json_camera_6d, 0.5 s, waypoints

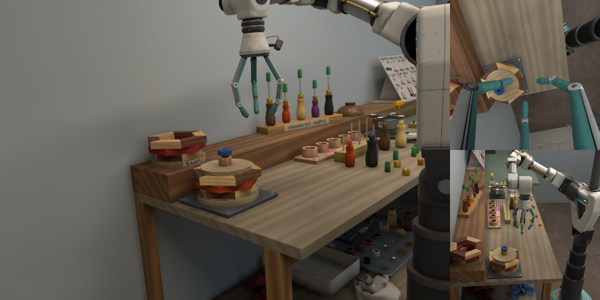R 88 -103 1069, 8 97 22, 2 22 -98, 61, tips 0 -38 199, 32 18 199, -32 18 199. Base. Camera 403, -7 -97 -22
{"arm": {"position": [0.088, -0.103, 1.069], "rotation": [0.997, -0.079, 0.000, 0.017, 0.217, -0.976], "gripper": 0.061, "thumb": [0.000, -0.038, 0.199], "index": [0.032, 0.018, 0.199], "middle": [-0.032, 0.018, 0.199]}, "base": [0.000, 0.000, 0.000]}

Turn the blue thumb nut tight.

{"done": true}
